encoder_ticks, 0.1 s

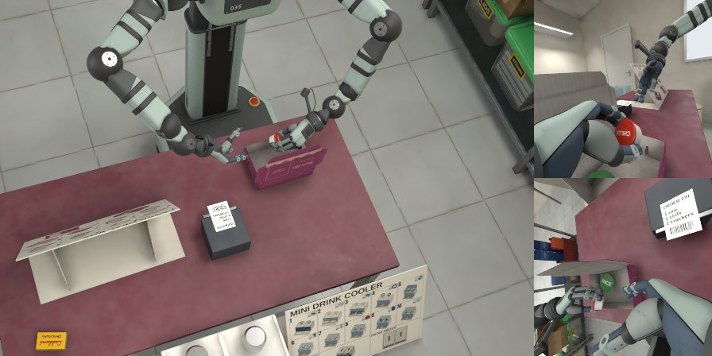R joints 91 56 62 98 24 -34 21, 457 -124 183, -30 95 -9, 42 5 -90, 81, tips 13 -11 103, 20 89 104, 5 89 105, -8 34 55. L joints 88 28 31 92 -40 -9 -50, 450 -4 118, -28 -72 -64, -77 56 -30, 31, tips 13 -17 104, 20 -61 105, 5 -61 105, -8 -36 48. Torso joints 817. Base. Camera 1289 -558 1876, -37 25 -90, 36 93 11
3085,2683,2755,3160,2320,1666,2291,81,13,-11,103,20,89,104,5,89,105,-8,34,55,3044,2363,2402,3100,1599,1942,1485,31,13,-17,104,20,-61,105,5,-61,105,-8,-36,48,817,0,0,2048

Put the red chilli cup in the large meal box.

3138,2674,2731,3161,2348,1661,2209,81,13,-11,103,20,89,104,5,89,105,-8,34,55,3084,2329,2374,3090,1625,1919,1439,17,15,-24,103,19,-58,105,5,-57,104,-8,-36,48,817,0,0,2048
